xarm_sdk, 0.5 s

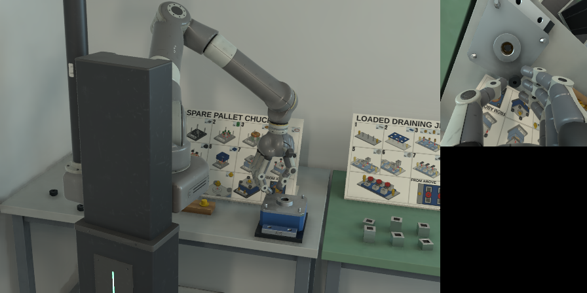R 442 -170 858, -2 3 -100, -68 73 3, 31, tips 0 -26 176, 30 23 178, 0 28 179, -30 23 178. Base. Camera -1125 -732 1575, 85 41 -34, 44 -90 3
arm.set_servo_cartesian([441.6, -170.1, 857.7, 178.1, 0.2, -137.0])
arm.set_gripper_position(170)
arm.move_thumb(0.0, -25.5, 175.9)
arm.move_index(30.3, 22.7, 177.5)
arm.move_middle(0.0, 28.3, 179.1)
arm.move_ring(-30.3, 22.7, 177.5)
base.move(0.0, 0.0, 0.0)

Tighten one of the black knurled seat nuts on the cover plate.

arm.set_servo_cartesian([442.5, -166.7, 859.2, 177.9, -0.3, -73.3])
arm.set_gripper_position(193)
arm.move_thumb(0.0, -28.9, 175.8)
arm.move_index(30.3, 27.0, 178.6)
arm.move_middle(0.0, 27.9, 178.3)
arm.move_ring(-30.3, 27.7, 177.5)
